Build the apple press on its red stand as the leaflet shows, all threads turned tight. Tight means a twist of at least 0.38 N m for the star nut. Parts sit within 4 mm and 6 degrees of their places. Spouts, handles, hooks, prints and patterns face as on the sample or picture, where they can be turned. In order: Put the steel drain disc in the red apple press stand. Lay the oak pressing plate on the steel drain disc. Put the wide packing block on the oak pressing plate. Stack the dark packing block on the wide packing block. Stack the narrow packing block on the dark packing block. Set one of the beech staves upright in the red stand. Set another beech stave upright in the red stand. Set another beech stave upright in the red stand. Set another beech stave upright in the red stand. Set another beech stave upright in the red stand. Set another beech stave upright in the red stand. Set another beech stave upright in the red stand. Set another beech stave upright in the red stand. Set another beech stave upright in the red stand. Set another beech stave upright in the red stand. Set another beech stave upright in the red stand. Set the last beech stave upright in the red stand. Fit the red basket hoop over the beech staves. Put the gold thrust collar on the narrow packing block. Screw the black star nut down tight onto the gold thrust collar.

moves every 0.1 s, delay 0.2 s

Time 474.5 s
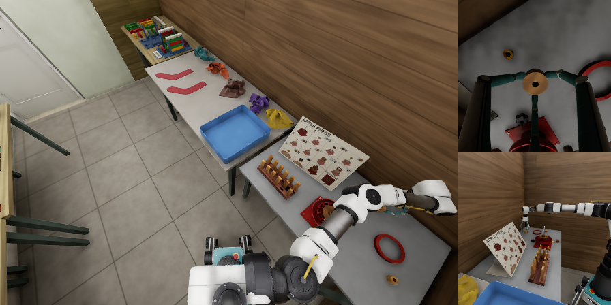C558 R717739310500600500466500406047t500472699i527516699m473516699e624653297

R497442498
R498441497
R498442498
R497449498
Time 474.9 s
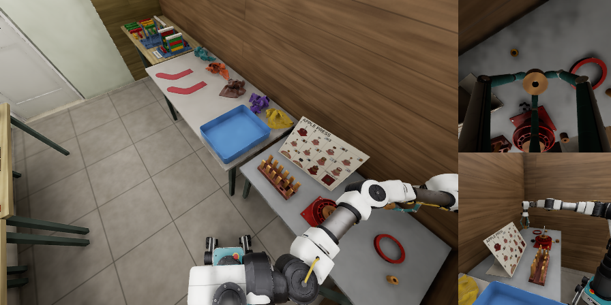C558 R717724310500600500466500406047t500472699i527516699m473516699e623646297

R497460497
R497475498
hold
Rt500517495i474485491m524484492
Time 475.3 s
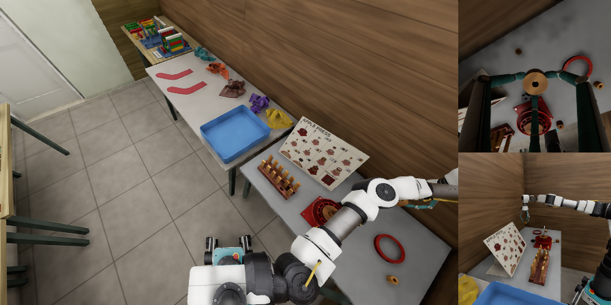C558 R717706310500600500466500406047t500472699i527516699m473516699e623637295

hold
hold
B500503505
B499513518
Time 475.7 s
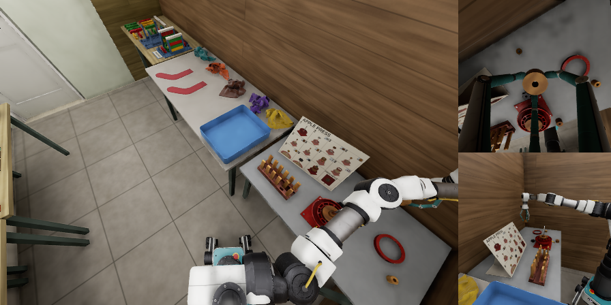C558 R716703310500600500466500406047t500472698i526516699m473515699e624636294

R496499499 B498527536
B497539551
B497545559
R489494498i475486492m525486492 B497545559
